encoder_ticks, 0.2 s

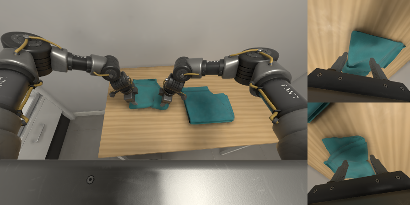R joints 78 16 -104 93 -59 -20 80, 531 -54 102, 20 20 -96, -97 14 -17, 66. L joints 87 21 -118 96 -46 -14 76, 540 114 102, 19 -21 -96, 98 8 18, 66. Torso joints 843. Base. Head 0 58. Camera 119 0 725, 53 0 -85, 0 -100 0
2940,2225,867,3106,1379,1816,2961,66,3032,2286,703,3146,1525,1894,2910,66,843,0,0,2048,2049,2708

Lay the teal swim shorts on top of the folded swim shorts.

2920,2226,859,3104,1397,1794,2948,63,3010,2282,699,3135,1537,1879,2900,61,843,0,0,2048,2049,2707
